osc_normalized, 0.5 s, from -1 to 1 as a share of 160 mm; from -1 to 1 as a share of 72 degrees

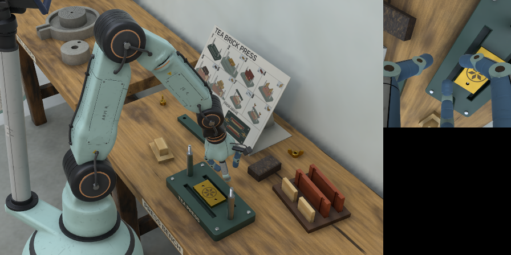R 310 -215 909, 22 -12 -97, -88 40 -25, 42, tips 0 -31 147, 24 14 147, -25 14 147. Base. Camera -746 -792 2060, 64 43 -63, 55 -84 -1

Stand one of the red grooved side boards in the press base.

[0.631, -0.601, 0.123, -0.078, -0.111, -0.054, 0.54, 0.000, 0.017, -0.002, 0.000, 0.000, 0.003, 0.004, -0.004, 0.004, 0.000, 0.000, 0.000]
